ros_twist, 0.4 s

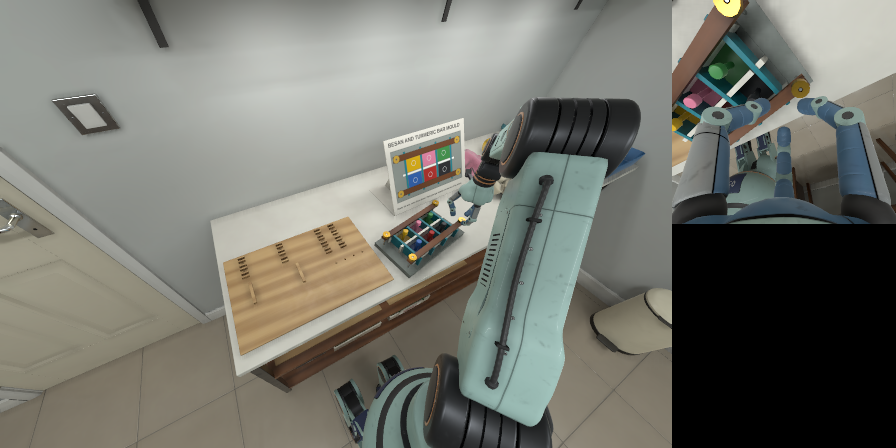R 337 -450 921, 0 -1 -100, -86 -50 0, 37, tips 0 -27 147, 23 13 146, -23 13 147. Base. Head -26 49. Camera 45 176 1485, 60 -29 -75, -43 -90 0

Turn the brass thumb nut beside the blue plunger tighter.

twist: {linear: {x: -0.023, y: 0.127, z: 0.001}, angular: {x: 0.00, y: 0.02, z: 1.84}}
gripper: {position: 0.037}
thumb: {thumb_x: 0.000, thumb_y: 0.000, thumb_z: 0.000}
index: {index_x: 0.000, index_y: 0.000, index_z: 0.000}
middle: {middle_x: 0.000, middle_y: 0.000, middle_z: 0.000}
cmd_vel: {linear: {x: 0.000, y: 0.000}, angular: {z: 0.000}}
head: {pan: 0.00, tilt: 0.00}
